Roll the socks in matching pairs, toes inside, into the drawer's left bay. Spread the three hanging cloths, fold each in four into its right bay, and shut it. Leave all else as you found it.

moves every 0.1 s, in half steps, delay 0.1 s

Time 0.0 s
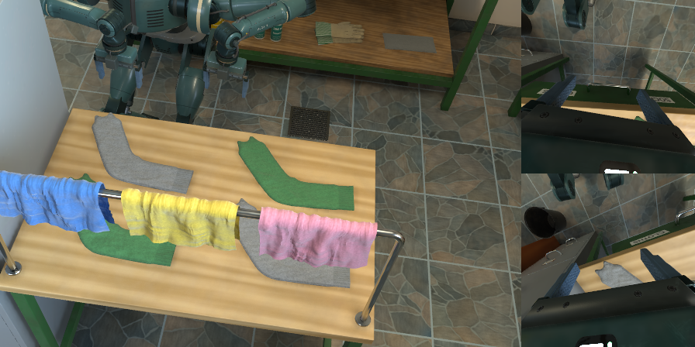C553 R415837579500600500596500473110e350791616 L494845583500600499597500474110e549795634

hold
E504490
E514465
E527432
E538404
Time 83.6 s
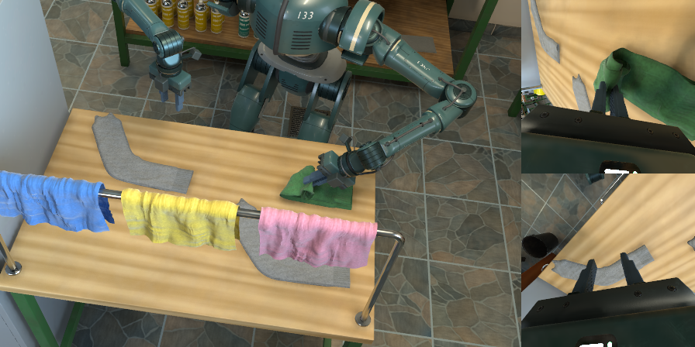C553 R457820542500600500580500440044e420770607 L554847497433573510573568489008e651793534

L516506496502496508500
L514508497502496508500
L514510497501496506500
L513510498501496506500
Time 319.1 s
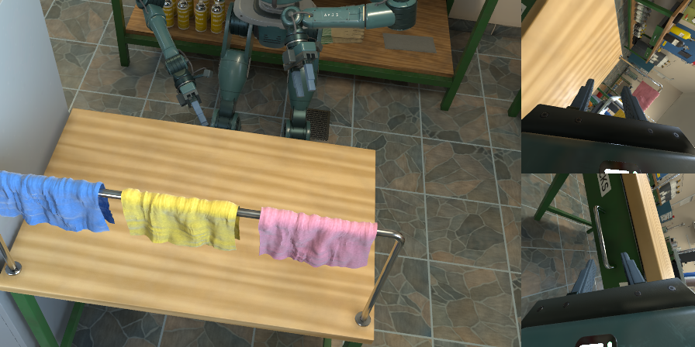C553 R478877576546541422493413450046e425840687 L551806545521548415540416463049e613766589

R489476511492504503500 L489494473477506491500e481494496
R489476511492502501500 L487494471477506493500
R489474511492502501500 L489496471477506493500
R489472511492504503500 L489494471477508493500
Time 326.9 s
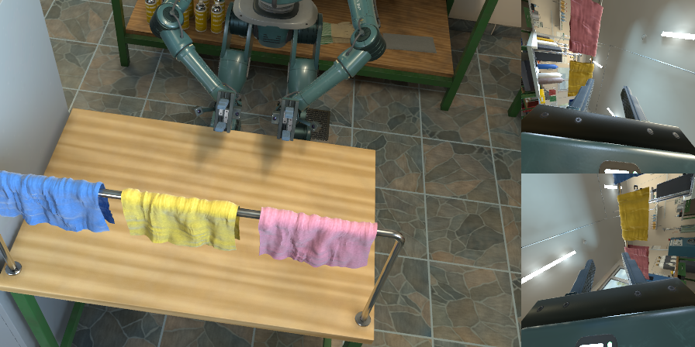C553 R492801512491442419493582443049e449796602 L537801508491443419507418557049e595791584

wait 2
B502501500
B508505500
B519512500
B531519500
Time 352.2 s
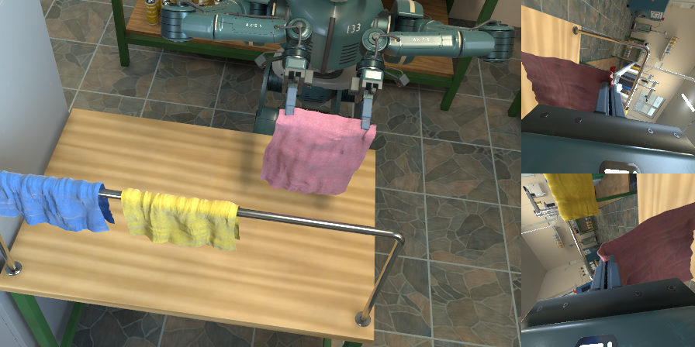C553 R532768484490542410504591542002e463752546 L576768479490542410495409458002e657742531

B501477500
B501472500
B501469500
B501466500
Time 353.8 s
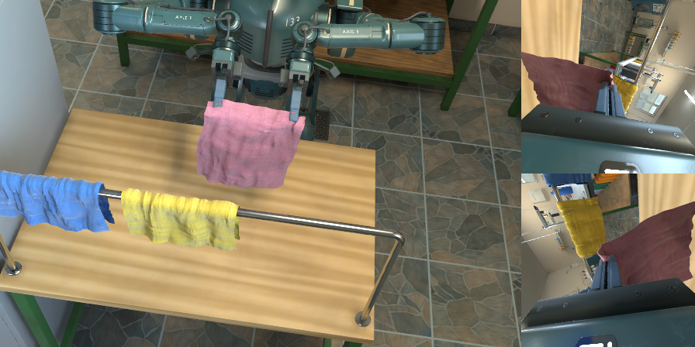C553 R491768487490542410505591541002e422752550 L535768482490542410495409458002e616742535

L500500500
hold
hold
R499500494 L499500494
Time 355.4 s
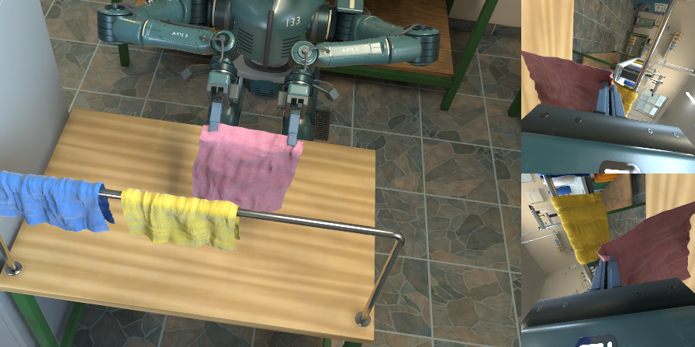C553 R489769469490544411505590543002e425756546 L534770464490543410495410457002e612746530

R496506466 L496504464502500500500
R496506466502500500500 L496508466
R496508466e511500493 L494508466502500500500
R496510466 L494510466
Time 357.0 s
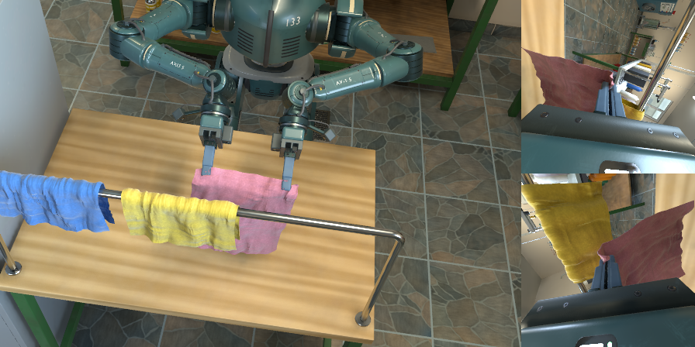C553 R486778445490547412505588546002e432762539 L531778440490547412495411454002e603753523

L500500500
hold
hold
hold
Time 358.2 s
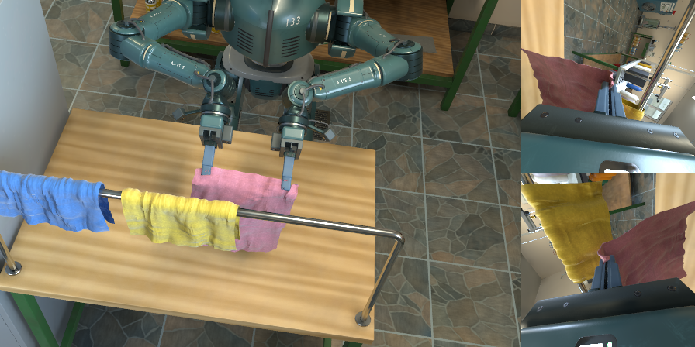C553 R486778445490547412505589546002e432762539 L531778440490547412495411454002e603752523

hold
hold
hold
hold
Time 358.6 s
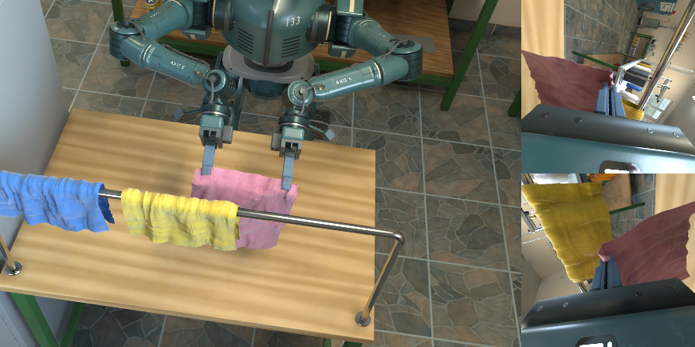C553 R486778445490547412505589546002e432762539 L531778440490547412495411454002e603752523

hold
hold
hold
hold
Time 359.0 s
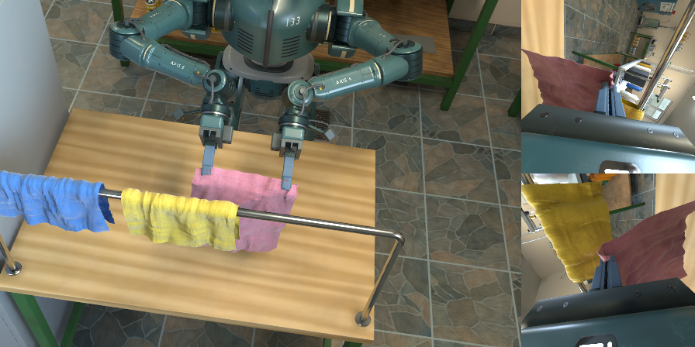C553 R486778445490547412505589546002e432762539 L531778440490547412495411454002e603752523

hold
hold
hold
hold
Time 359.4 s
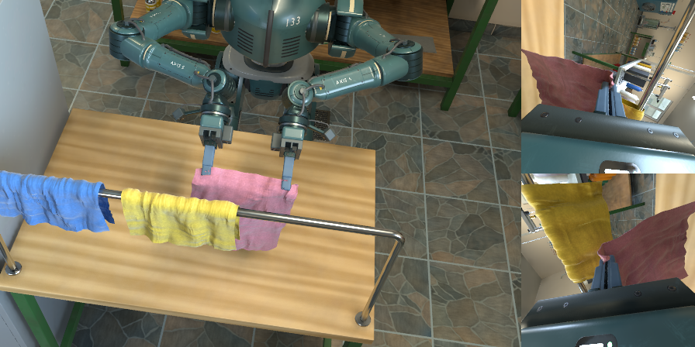C553 R486778445490547412505589546002e432762539 L531778440490547412495411454002e603752523

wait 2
R500506500502500500500 L500506500
R500514500 L500514500502500500500
R500526500502500500500 L500528502
R500536502502500500500 L500536502502500500500
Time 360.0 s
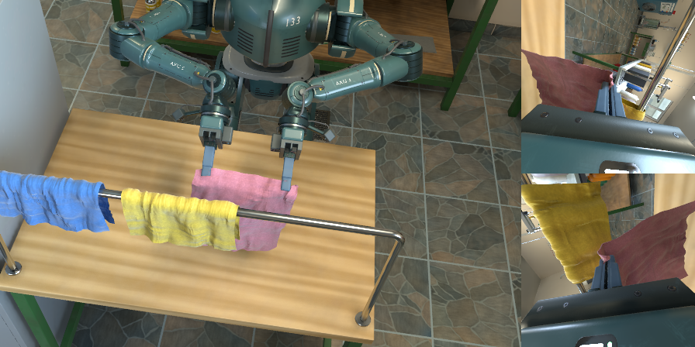C553 R486779445490547412505588547002e432762539 L531779440490547412495412453002e603753523

R500542502502500500500 L500540504504500500500
R501540506502500500500e494510501 L501538506
R500536514504500500500 L502536516
R501532524 L503532524502500500500
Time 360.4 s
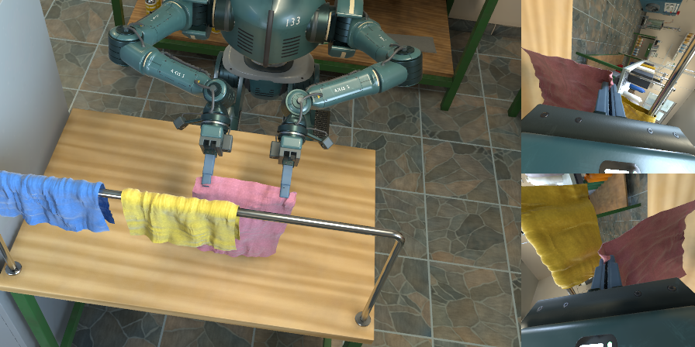C553 R486787446490549413505587548002e431765538 L531787441491549413494413452002e603756522

R504532532504500500500 L504530532504500500500
R504530534504500500500 L504528534506500499500
R504524534504500500500 L504526536506500499500e511498505
R504522536506500499500 L504522536506500499500e511496505
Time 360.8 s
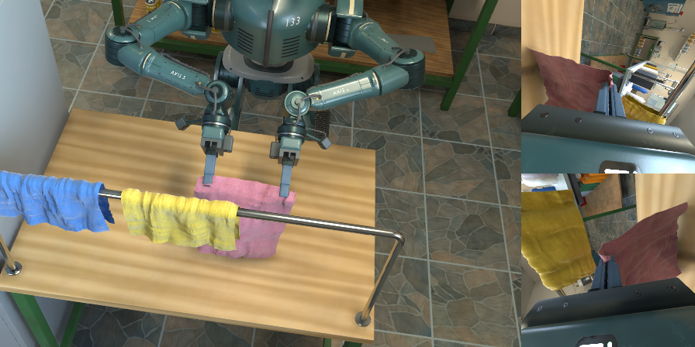C553 R487793452491551414506586550002e428767539 L532793447491550414494414450002e606758522

R504520538506500499500 L506520538506500499500e513498505
R504520538506500499500 L506520538506500499500e513500505
R504520540506500499500 L504520540506500499500
R504518540506500499500 L504516540506500499500
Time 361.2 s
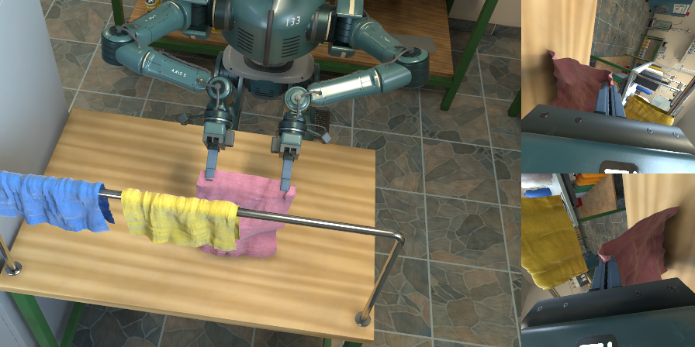C553 R487798459491554416506584553002e426768541 L533798454490554416494416447002e608758523

R504516540506500499500 L504516540506500499500
R504518540506500499500 L504518540508500499500
R504518540506500499500 L504518540508500499500
R504520538506500499500e494498505 L504518540506498499500
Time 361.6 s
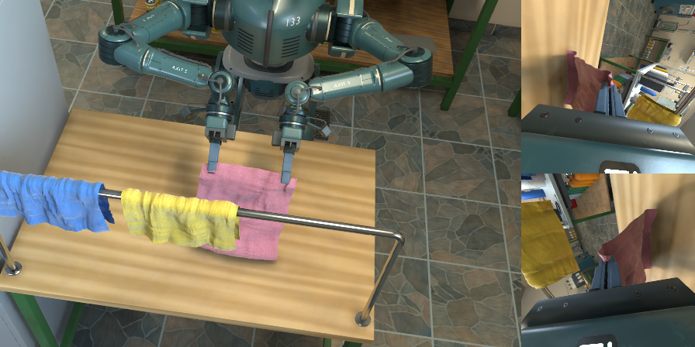C553 R488802468491557418506582557002e424769542 L533802463491557419493418443002e611758524

R504520538508500499500 L504522538506500499500
R504522536508500499500 L504524536508500499500
R504524536508500499500 L506526536508500499500
R504526534508500499500 L504526536508500499500e502498502
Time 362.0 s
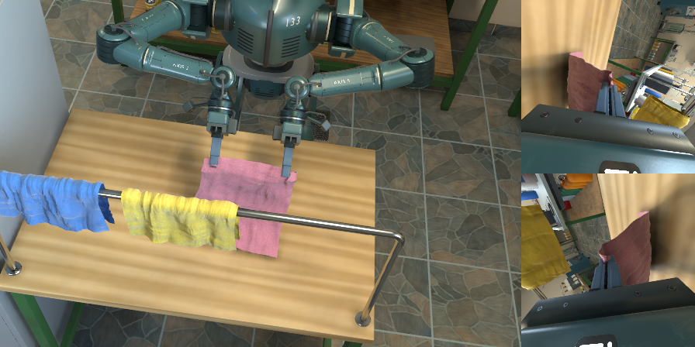C553 R489806476492561421507579561002e422769543 L534806471491561421493421439002e612759524

R504526534508500499500 L504526534508500499500
R504528532508500501500 L502526534508500499500
R504530534508500499500 L504530534508500499500
R506530534508500499500 L506530534508500499500
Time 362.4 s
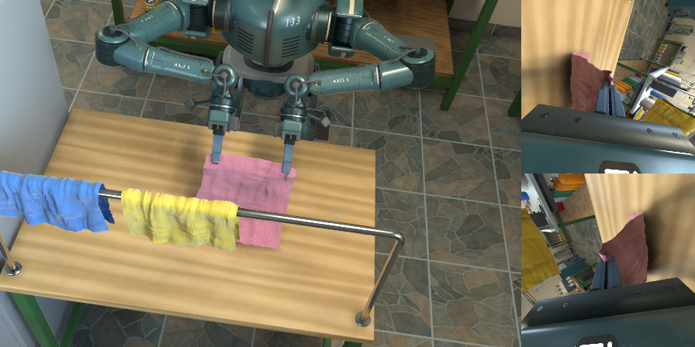C553 R490811483492565425507576565002e422771543 L535811478491565424493424435002e613759524

R504530534508500499500 L506528532508500499500
R504530532506500499500 L504528532508500499500
R504532532508500499500 L504532534508500499500
R504530532508500499500 L504532532508500499500
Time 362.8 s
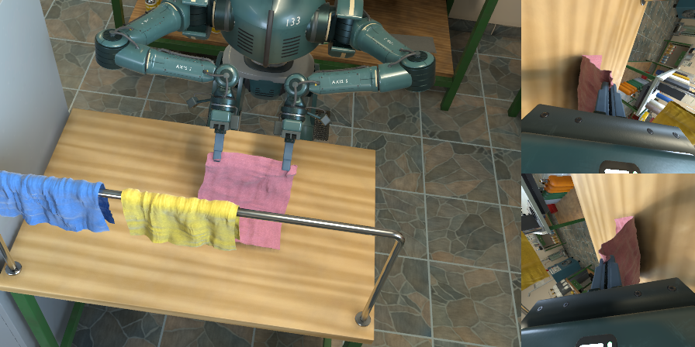C553 R491818490492569428508572569002e421773543 L536817485492569428492428431002e613761524

R504530532508500499500e500504500 L504530532508500499500
R504532532508500499500 L504530532508500499500e496506496
R506530532508500499500 L504530534508500499500
R506530532508500499500 L504528534508500499500
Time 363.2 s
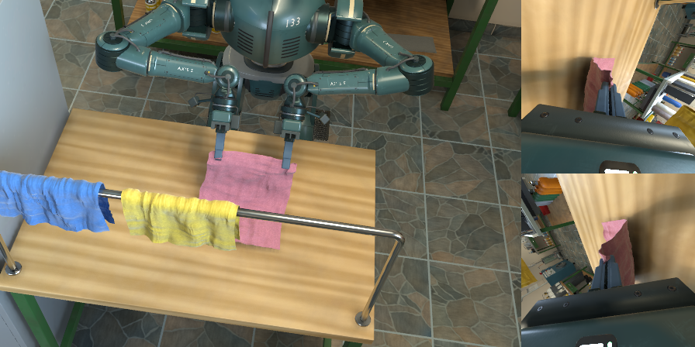C553 R491824497493573432508568573002e421775543 L537824492492573432492431428002e613764523

R504530532506500499500 L504530534508500499500
R504528532506500499500 L504530532508500499500
R504530534508500499500 L504530532508500499500
R504532534508500499500 L504530532508500499500
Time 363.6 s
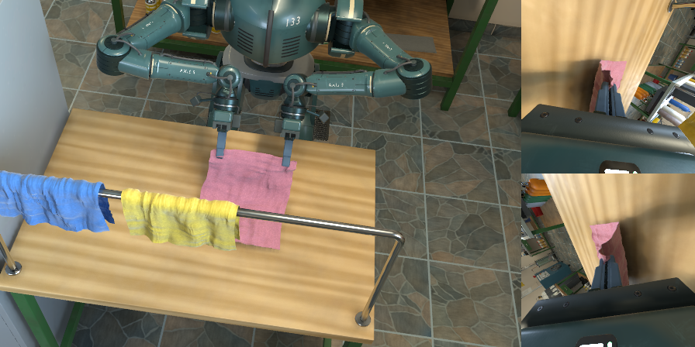C553 R492830504493576436509565576002e422778542 L537830499492576436492435424002e612766522

R504530532508500499500 L504528534508500499500
R504528532508500499500 L504528534506500499500
R504528532506500501500 L506528532506500499500
R504530534506500499500 L506530532508500499500
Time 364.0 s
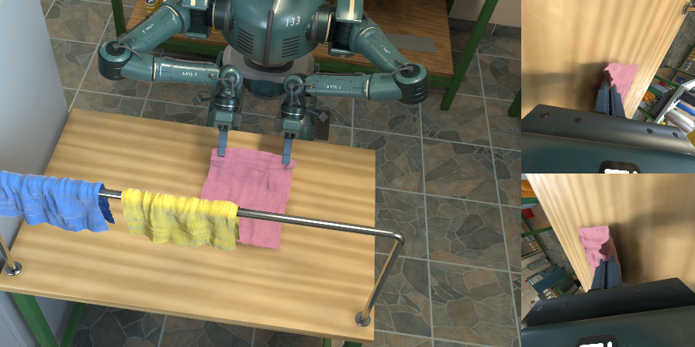C553 R493836511494580440509560579002e422781542 L538836506493579440491439421002e611769521

R504530532508500499500 L504530532508500499500
R504530532508500499500 L504530534508500499500e487514495
R504530532508500499500 L504528532508500497500e487510493
R504530534508500499500 L504528534508500499500e487516495
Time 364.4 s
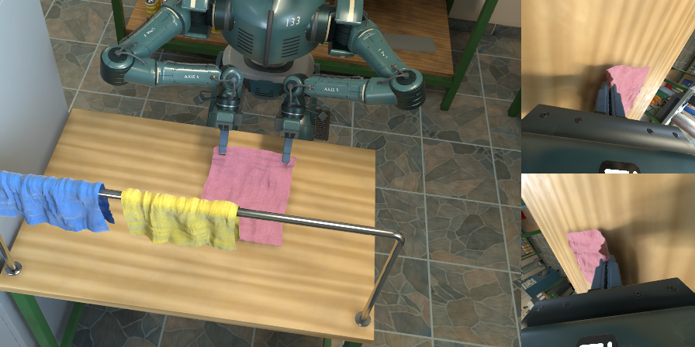C553 R494843517494583444509556582002e423785541 L539843512493582444491443418002e609773519

R504530534506500499500 L504528534508500499500
R504530532506500499500 L504530534508500499500
R504528532508500499500 L504528532508500499500
R504528532508500499500 L504528532508500499500
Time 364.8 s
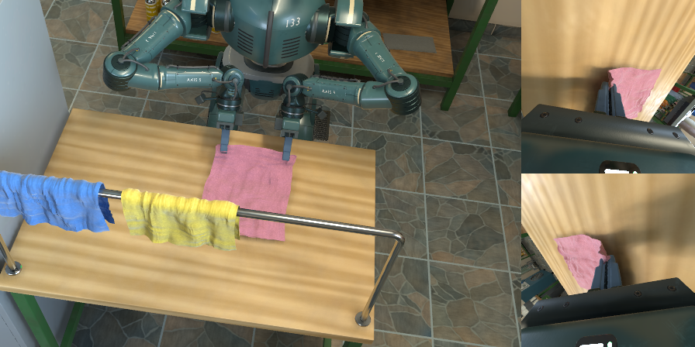C553 R495849524495585448509552585002e425790540 L540849519494585448491448415002e607777518

R504528532506500499500 L504528532506500499500
R503526530506500499500e512512497 L503526530506500499500
R503520524506500499500e508506497 L502520522
R502512514e504506500 L502512514504500500500
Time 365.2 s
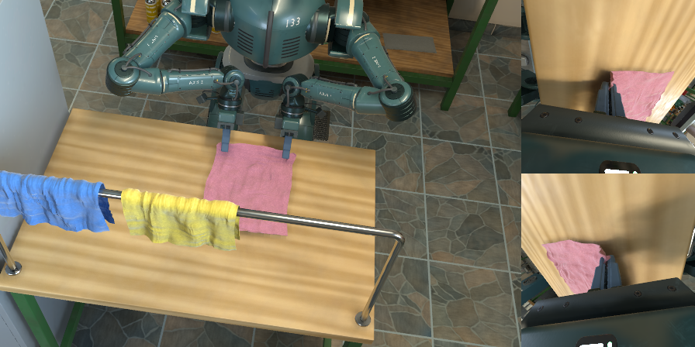C553 R495855531495588452510548587002e426794540 L540855526495588452490452413002e605782517

R501506506 L501506508
hold
hold
R500500500
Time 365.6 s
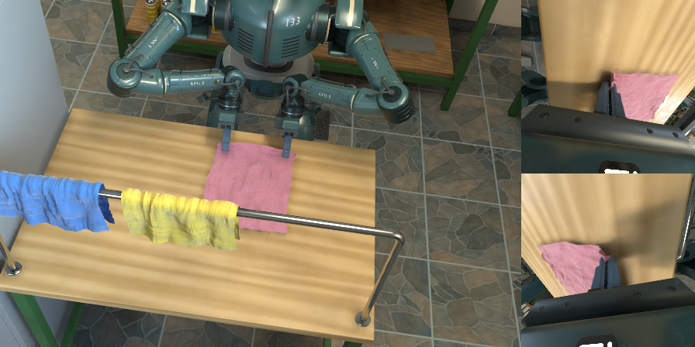C553 R496856533495588453510547588002e427795540 L540856528495588453490453412002e604783517

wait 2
R500500500502500500506 L500500500502500500510
L500500500504500500506
R500498502504500500504 L500500502504500500505
R500500502504500500500 L502500502504500500500
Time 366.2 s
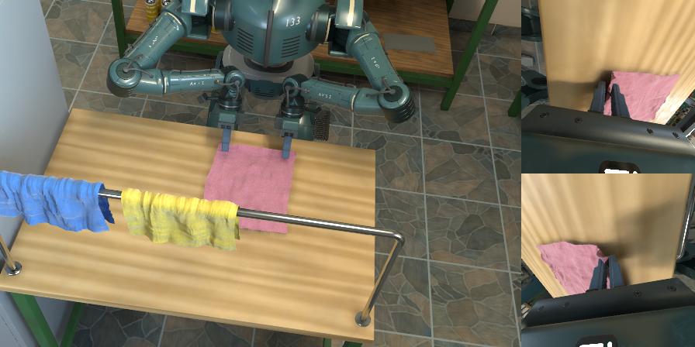C553 R496856533495589454510546588010e426795540 L540856528495589455490455411012e604783517

R500500502504500500505 L502498502504500500504
R500500502504500500500 L500498502504500500500
R500500504506500499505 L500500504506500499504
R500500504506500499500 L500502504506500499500
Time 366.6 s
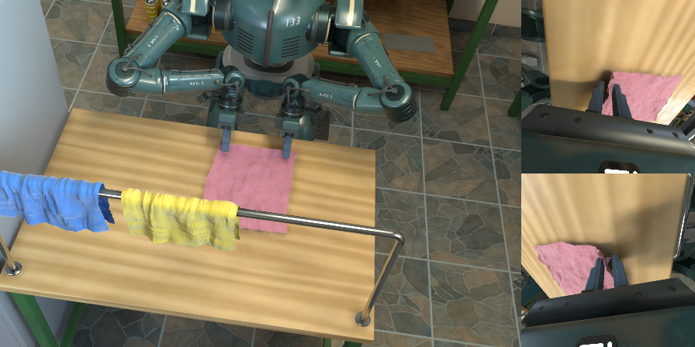C553 R496856534495590457510543590019e426794540 L541856529495590458490457410020e605782517

R500500504506500499500 L500502504506500499500
R501500508508500499500 L501500508508500499500
R502502514512500499503 L502500514512500499503
R502502520514500498500 L502502520514500498500
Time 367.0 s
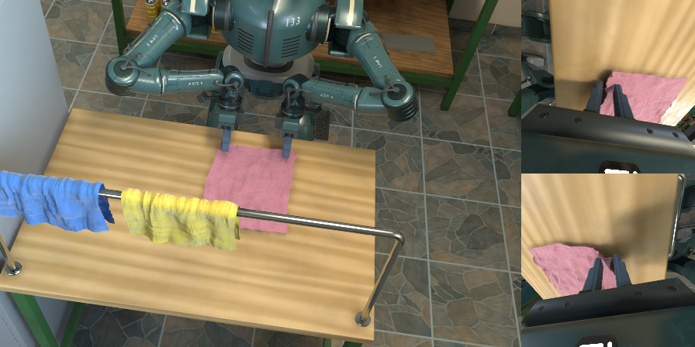C553 R496856535496593463510538592023e425794540 L541856530496593463490462408023e606782518

R502502522514500498500 L502504522514500498500
R502502522514500498500 L502504522514500496500
R502504522514500498500 L502502522514500498500
R502502522512500499500 L502500522512500499500
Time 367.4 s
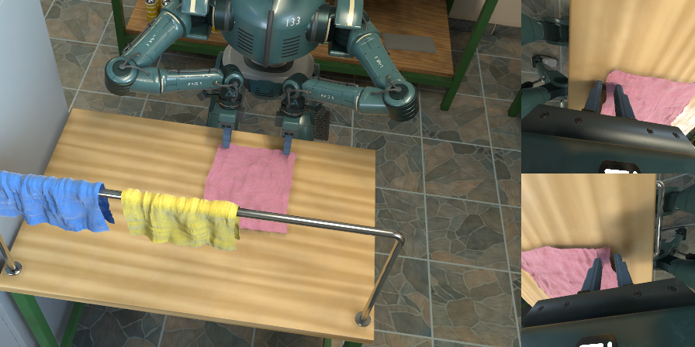C553 R496857539497596472510528595023e425794541 L541857534497596472489472405023e607782518

R502500522512500499503 L502498522512500499503
R502496520512500499500 L502498520512500499500
R502496516510500499500 L502496516512500499505
R501492508508500499500 L501492510508500499500
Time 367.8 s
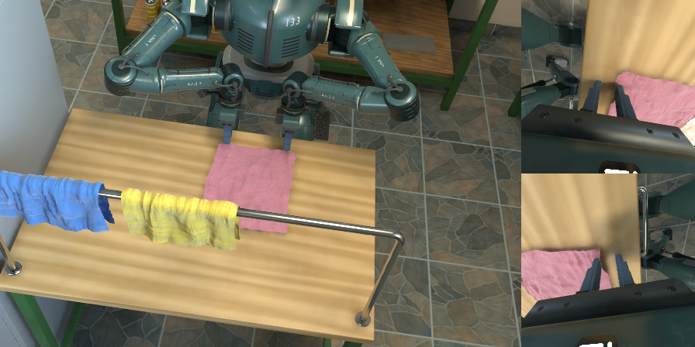C553 R497857544498598480511520597026e424795541 L542857539498598481489481403028e608782518

R500488502506500499504 L500486500504500500500
R499480494 L501480494502500500500
R499472490502500500500 L501474490502500500504
R498464484502500500500 L498466486502500500500
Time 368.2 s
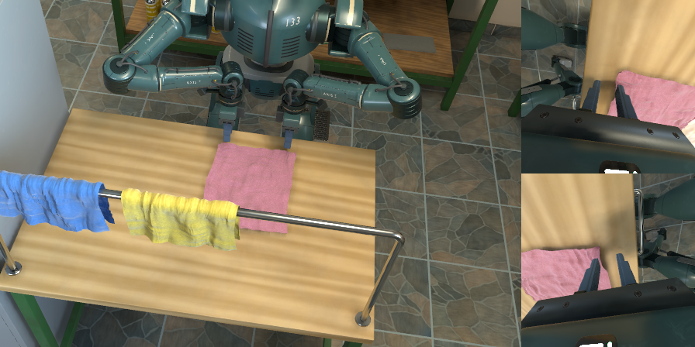C553 R497853544498599484511516598030e424793541 L542853539498599484489484402032e609780519

R498460482502500500504 L498460482e507464507
R498456478502500500500 L497456476502500500500
R497456476502500500500 L497456474504500500503
R498464478 L497464476
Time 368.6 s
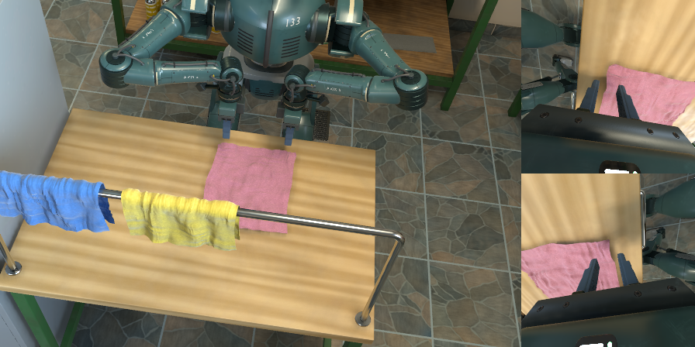C553 R496845540499599486511515598034e422788542 L542845535498599486489485402035e612774520

R498476484 L498476484
R499488492 L499490492
hold
L500500500
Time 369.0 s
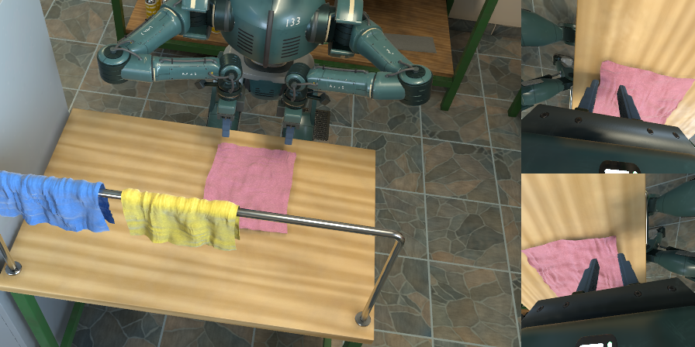C553 R496840537499599486511514598034e422785542 L541840532498599487489487402035e613771522

hold
R500500498502500500500 L500500498
R499500490 L499500490
R496500478 L498500480
R494500460502500500500 L496500462504500500500
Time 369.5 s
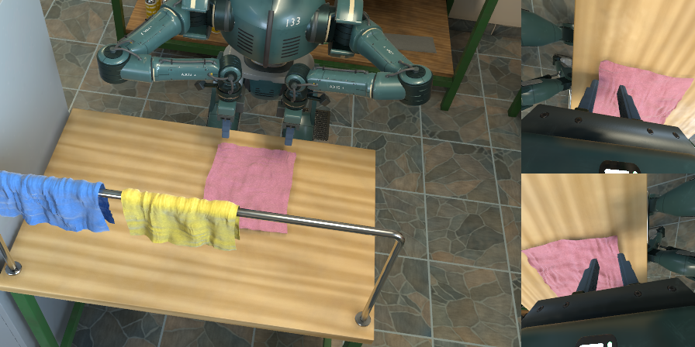C553 R496840536499599487511513599034e422785542 L541840531498599487489486402035e614771522

R490500445504500500500 L494500444
R489500437506500499500e498494502 L495500434504500500500
R489502435e500492500 L494500432504500500500
R489500433504500500500 L494500432504498500500
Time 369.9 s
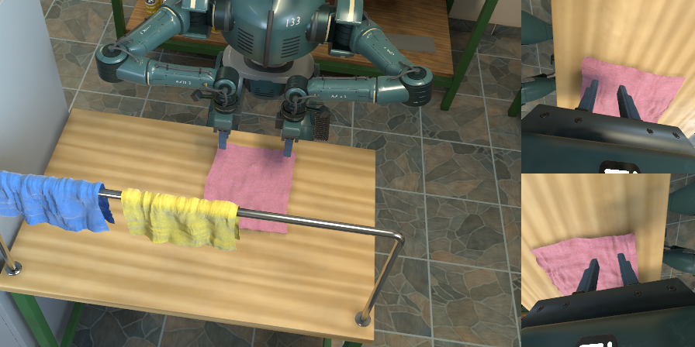C553 R494840524499599490511510599034e420784543 L540840519499599489489489401035e614772522

R488500431504500500500 L492502432504500500500
R488498431504500500500 L492500432504500500500
R491500435504500500500 L493500434504500500500
R491500435504500500500 L494500432504500500500
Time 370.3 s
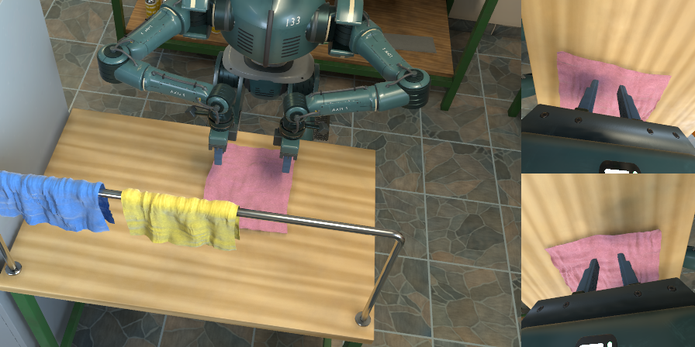C553 R491840510499600493511507599034e422784542 L539840505499600493489493401035e613773521

R490502433504500500500 L494502432504500500500e475498491
R488504431504500500500 L492504430504500500500e471500489
R488508431504500500500 L492508428
R490514429 L492514428502500500500
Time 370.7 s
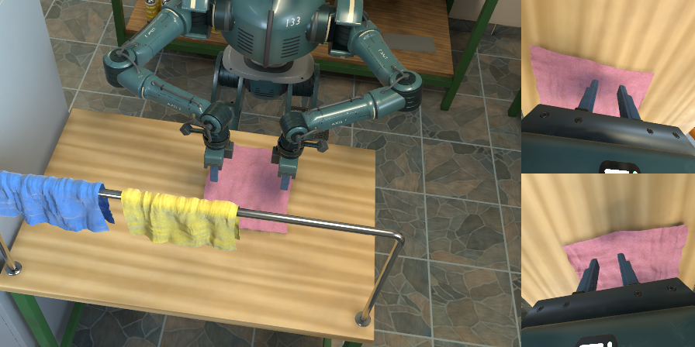C553 R489841496499600497511503599034e426785539 L538841490500600497489497401035e608774519

R490520431502500500500 L492520428504500498500
R491522437504500500500 L493524436504500500500
R492526443 L494526444502500500500
R495536452e531512487 L495534454
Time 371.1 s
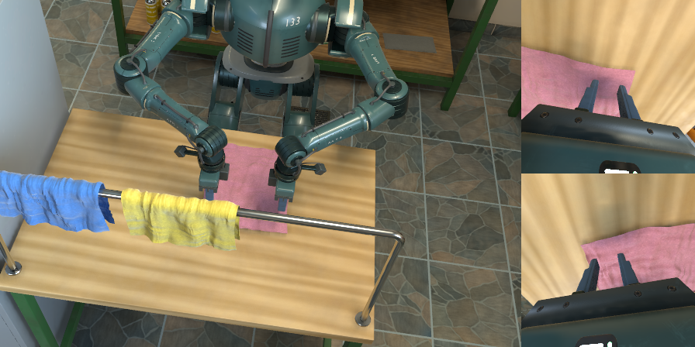C553 R487845482500600500511500599034e433787535 L536845476500600500489500401035e600778516

R496544460500500500500e529512489 L494542462
R497538474 L497538474
R498526486 L498528486
R499514494 L499514494
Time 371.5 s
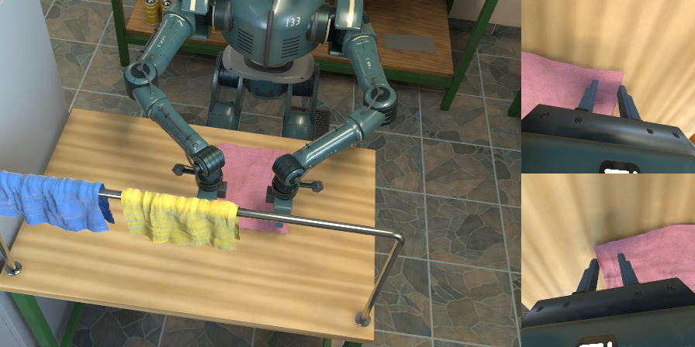C553 R487853474500600501511499599034e439790532 L535853469501600500489500401035e594783515

hold
hold
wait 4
L502498500
hold
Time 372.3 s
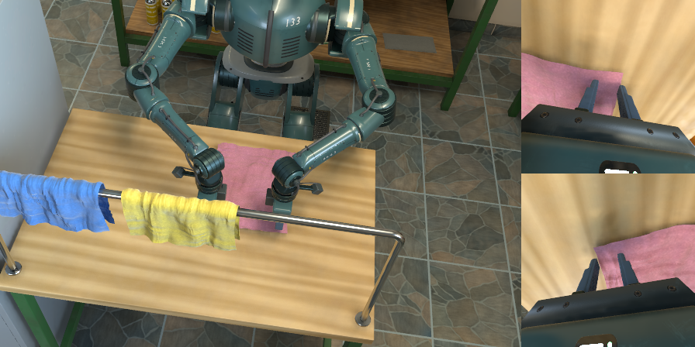C553 R487854474500600501511500599034e440791532 L535854469500600499489499401035e593784515

hold
hold
R500504500 L500504500
R500508502 L500510500502500500500
R500516504 L500518500
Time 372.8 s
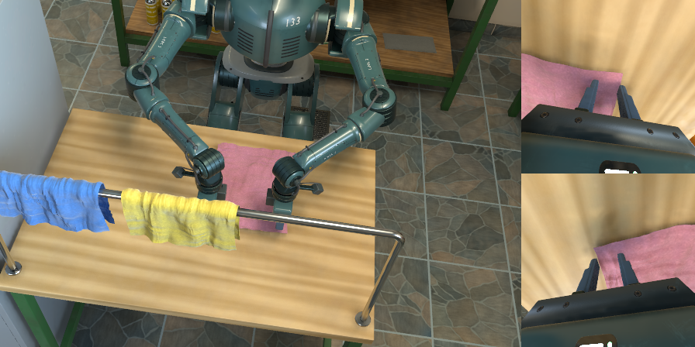C553 R487855474500600500511500599034e440791532 L536854469500600499489499401035e593784515

R500520504 L500522500
R500518504498502500500 L500520500500500502500
R500514502 L500514500
L500506498
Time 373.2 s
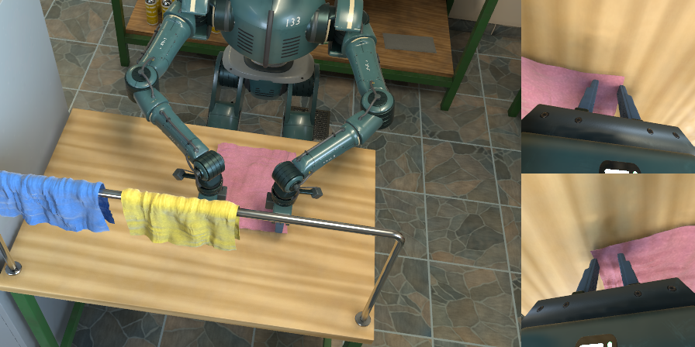C553 R487858475500600500511500599034e440793533 L536858469500600501489500401035e593787515

hold
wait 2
R500500500 L500502500
R500504500 L500504500
R500506500 L500506500
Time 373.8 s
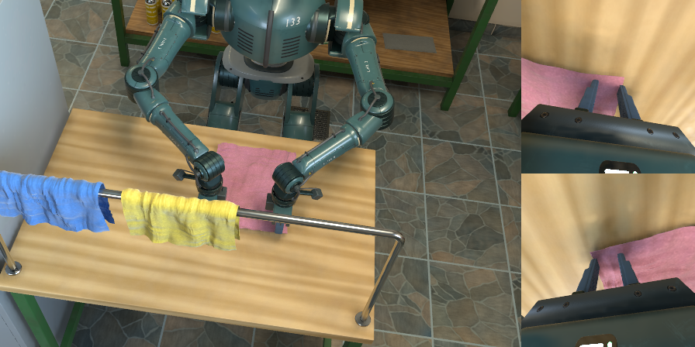C553 R487859475500600500512500599034e440793533 L536859469500600500489500401035e592787515

R500508500 L500506500500500500497
R500506500 L500506500
R500506500
R500506500500500500495 L500506502502500500497
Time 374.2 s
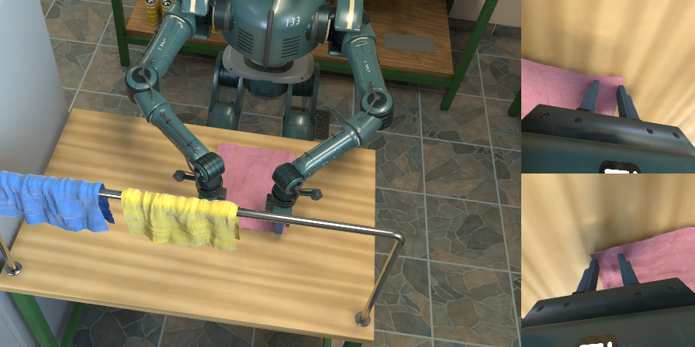C553 R487860475500600500512500599034e440794533 L536859469500600500489500401032e592788515

R500508502 L500508504
R500508504500500500493 L501506506500500500497
R500508504 L501506506
R500508504502500500496 L503508506502500500496
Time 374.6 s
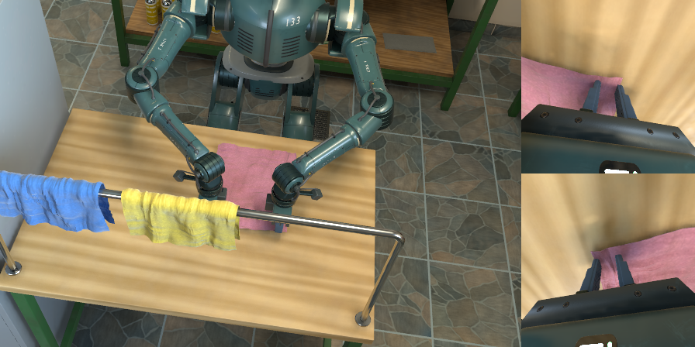C553 R487860475500600499512501599026e440794533 L535859469499600500489500401026e593788515

R499508506 L503508506
R499508506500500500496 L503508506502500498496
R499508506 L503506506
R501508506502500500496 L501506506500500500496
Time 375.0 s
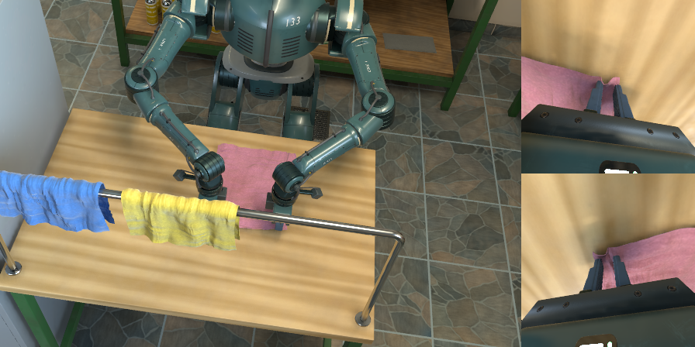C553 R487860476500600499512501599018e439794533 L536859470500600500489500401019e593788515

R501508506 L501508506
R501508506500500500496 L503508506502500500496
L503506506
R499508506502500500497 L503506506502500500497
